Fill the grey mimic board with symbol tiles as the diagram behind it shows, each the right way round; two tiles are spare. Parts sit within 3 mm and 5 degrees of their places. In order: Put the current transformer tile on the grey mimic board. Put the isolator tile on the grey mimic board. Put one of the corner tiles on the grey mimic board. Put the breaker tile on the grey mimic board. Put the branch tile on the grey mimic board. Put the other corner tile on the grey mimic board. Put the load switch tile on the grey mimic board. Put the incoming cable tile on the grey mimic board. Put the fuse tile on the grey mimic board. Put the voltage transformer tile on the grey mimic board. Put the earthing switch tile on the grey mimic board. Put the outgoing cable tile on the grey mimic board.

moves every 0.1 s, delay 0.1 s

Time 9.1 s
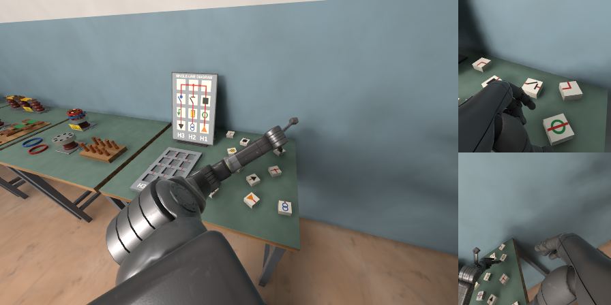C540 R607538277435545561574520564096t515488623i521606624m504606625r487607622l472604602e616567174 L558615403548584525546500411040t515491625i515415625m506457575r490460566l479461559e478603340 E557539

L498497499
hold
hold
hold
L505501502
L510504505
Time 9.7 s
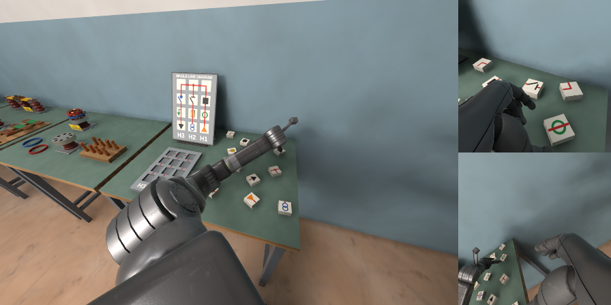C540 R607538277435545561574520564096t515488623i521606624m504606625r487607622l472604602e616567174 L558615403548584525546500411040t515491625i515415625m506457575r490460566l479461559e478603340 E557539

L516509507
L517514508
L516516508
L512516506
L507512503501500500500
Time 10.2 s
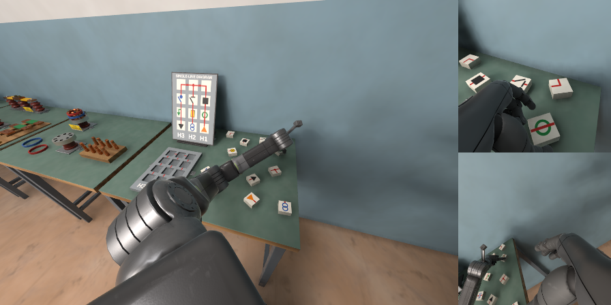C540 R607538277435545561574520564096t515488623i521606624m504606625r487607622l472604602e615567174 L566622407548584525546500411040t515491625i515415625m506457575r490460566l479461559e486603339 E557539

L503508501
L500504500
hold
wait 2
Lt500498500i500503500
L500499499t500492500i500508500
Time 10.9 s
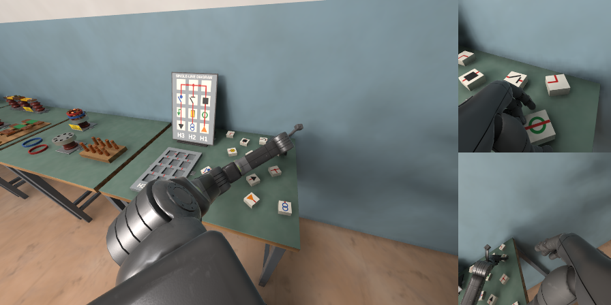C540 R607538277435545561574520564096t515488623i521606624m504606625r487607622l472604602e616567174 L567625408548584526546500411039t515491625i515416625m506457575r490460566l479461559e487604338 E557539

L500500499500501500500t500489500i500512500
Lt500490500i500512500
Lt500491500i500507500
L499497499t500500499i500503499
L499491499t501493498i501510498m500500498r500500498l500500499
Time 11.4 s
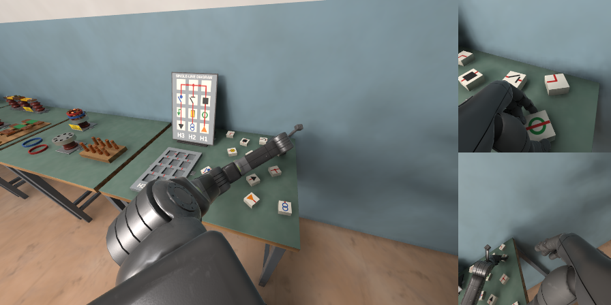C540 R607538277435545561574520564096t515488623i521606624m504606625r487607622l472604602e616567174 L567625408548584525546500411025t515482625i515426626m506457574r490460566l479461559e486604338 E557539

L499483499t501486497i502517496m500500497r500500497l500500497
L497474499500499500500t501482496i502517496m500500497
L492469497500498500500t501480496i502518496m500500497r500500497l501500497e497491508
L481470494500497500500m500500497r500500497
L470477490500495501500m500500497l500500498
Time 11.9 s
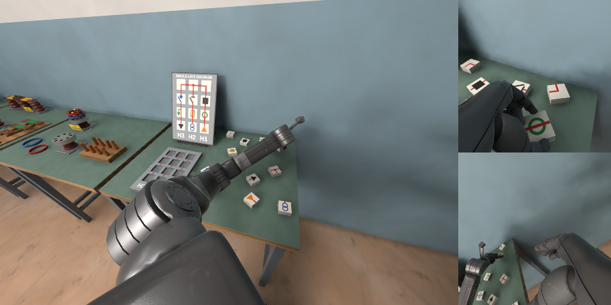C540 R607538277435545561574520564096t515488623i521606624m504606625r487607622l472604602e615567174 L563614407548584526548500412024t515481624i515428625m506457570r491460562l479460556e485601341 E557539

L458487486500492501500i502519495m500500497r500500497l500500498
L450494484500491501500
L445499483500490502500t502481496m500500497r499500497l500499498e458504496
L444500483500490502500
L444499482500489502500m500500497r500499498l500499498
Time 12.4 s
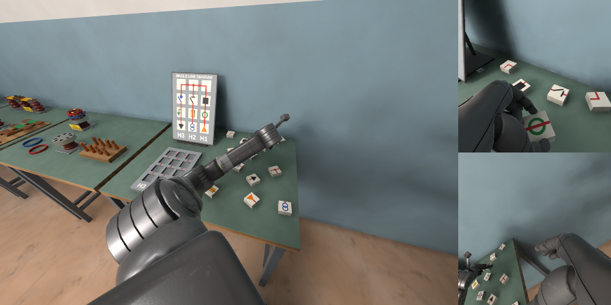C540 R607538277435545561574520564096t515488623i521606624m504606625r487607622l472604602e616567174 L539611400541585533560502420024t515481624i515428625m506457565r490460558l479460553e467603339 E557539

L444499482500489502500
L444499482500489502500e459499488
L444499483500490502500m500499499r499499499l500499499e458498486
L444499482499490502500e460498483
L444500482499489502500e462500479
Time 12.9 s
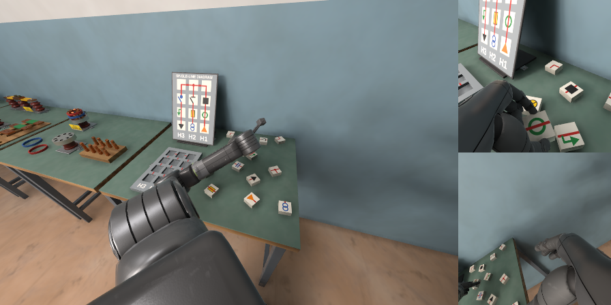C540 R607538277435545561574520564096t515488623i521606624m504606625r487607622l472604602e616567174 L512611392533586540573503432024t515481624i515428625m506456563r490459557l478458551e447603333 E557539

L444499482500489502500r500498499e464501476
L444500483500489502500e466503472
L444500483499489502500e468504469
L443499483499489502500e470503466
L443500482500489502500e472503463
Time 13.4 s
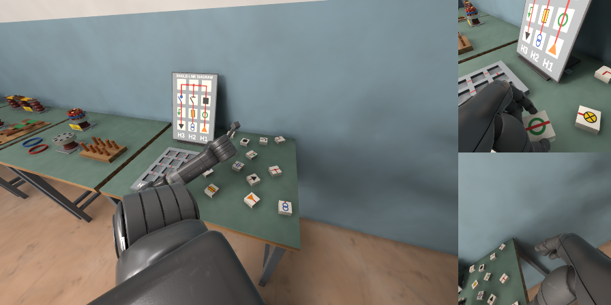C540 R607538277435545561574520564096t515488623i521606624m504606625r487607622l472604602e616567174 L484611383523587544584505446025t515481624i515428625m506456563r490457556l478458551e430604318 E557539

L444500483500489502500e474503461
L444500483499489502500e477502459
L445499483499489502500e480500459
L446503483500489502500e482500457
L450507484500490502500e485500457
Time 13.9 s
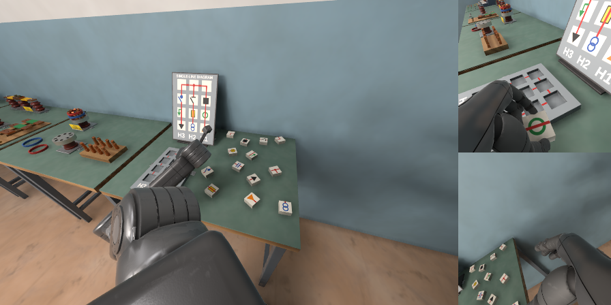C540 R607538277435545561574520564096t515488623i521606624m504606625r487607622l472604602e616567174 L456611375513588546592506462025t515481624i515428625m506456563r490457556l478458551e419605298 E557539

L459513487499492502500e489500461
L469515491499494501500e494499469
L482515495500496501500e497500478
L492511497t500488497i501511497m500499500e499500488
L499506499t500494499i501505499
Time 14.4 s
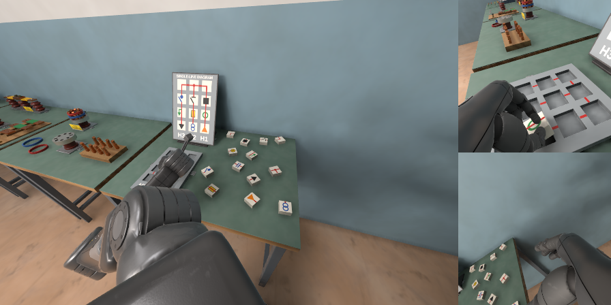C540 R607538277435545561574520564096t515488623i521606624m504606625r487607622l472604602e616567174 L442618371508588547595508470000t517466621i517447621m506455563r490457556l478458551e416605284 E557539

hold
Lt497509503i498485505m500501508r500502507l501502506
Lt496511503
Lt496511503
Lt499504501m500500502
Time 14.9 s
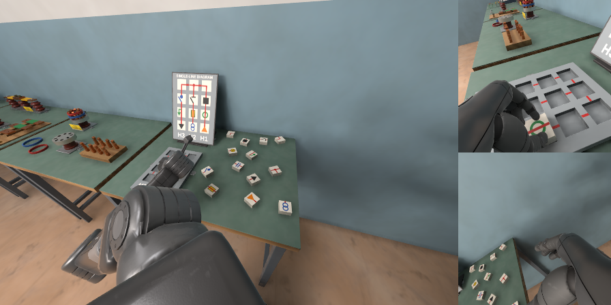C540 R607538277435545561574520564096t515488623i521606624m504606625r487607622l472604602e616567174 L441618371507588547595508471015t514476625i516434625m506456570r490459562l479460556e416605283 E557539

Lt500499500m500500502r500500502l500500502
Lt501497499m500500502r500500502
L501497501t501500499i500497500m500500502r500500502l500500502
L499489503t501507500i500491500m500500502r500500502
L497478507t500513500i499486500
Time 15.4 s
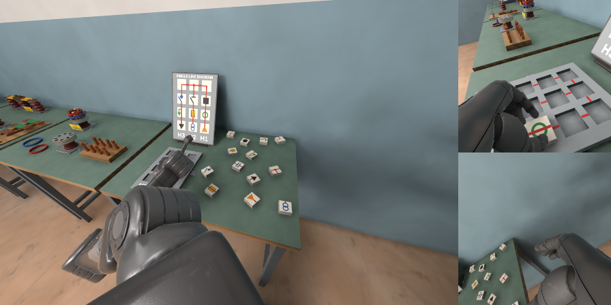C540 R607538277435545561574520564096t515488623i521606624m504606625r487607622l472604602e616567174 L441617372507588547595508471019t515477624i516430625m506456573r490459565l478460559e416605284 E557539

L494463513t500514500i499486500m500500501r500501501l500501501e496491526
L491456518e496487533
L490462521i500496500e497487531
L491474519
L493487514
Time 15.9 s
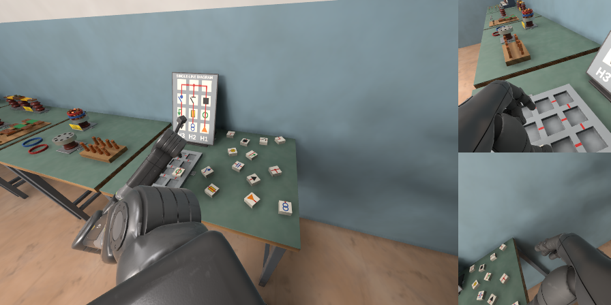C540 R607538277435545561574520564096t515488623i521606624m504606625r487607622l472604602e616567174 L436601380507588547595508470039t515490624i515416625m506456574r490460566l478461560e414600297 E557539

L496495508
hold
L501499501
hold
hold
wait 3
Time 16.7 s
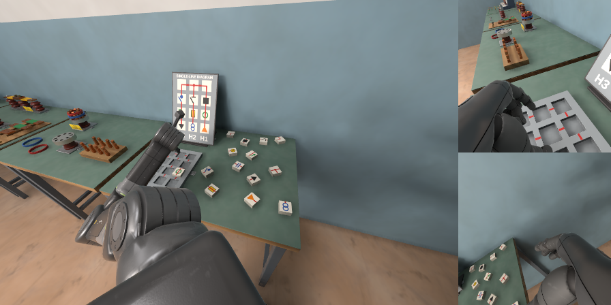C540 R607538277435545561574520564096t515488623i521606624m504606625r487607622l472604602e616567174 L435599382507588547595508470039t515491624i515416625m506456574r490460566l478461560e414600299 E557539

L502499499
hold
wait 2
L506500502501502500500
L512501505501504499500
L521502510502509499500
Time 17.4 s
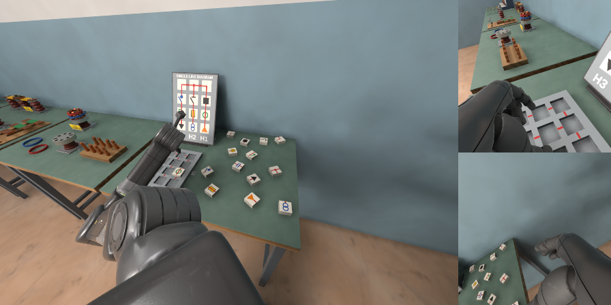C540 R607538277435545561574520564096t515488623i521606624m504606625r487607622l472604602e616567174 L437600383509588547595508468039t515491624i515416625m506456574r490460566l478461560e415600299 E557539

L530503516503513498500e502500507
L538506520503517498500e502499509
L543507522503519497500e504500511
L545507523504520496500e506501511
L545507524504520496500e506501512
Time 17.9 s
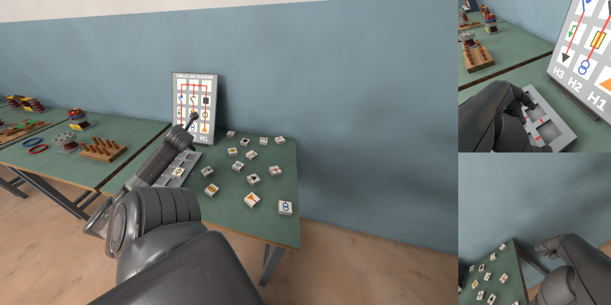C540 R607538277435545561574520564096t515488623i521606624m504606625r487607622l472604602e616567174 L454603392524585547584506446039t515491624i515416625m506456574r490460566l478461560e416600303 E557539

L545508524504520496500e507500514
L546508525503520496500e507499516
L545508524503520495500e508498517
L546508525503520495500e508496519
L546508525503520495500e509495521
